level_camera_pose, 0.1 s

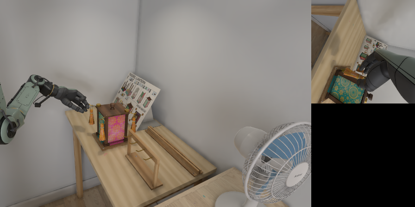R -349 498 1007, 83 52 -18, 14 12 98, 29, tips 20 32 149, 31 80 150, 8 80 150, -13 49 80. Base. Camera 660, 4 39 92, 99 -10 0
R413625502583552482514512598029t500500500i500500500m500500500r500500500 B500500500

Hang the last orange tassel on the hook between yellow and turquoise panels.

R406616505583552481515512598042t500492500i500508500m500508500
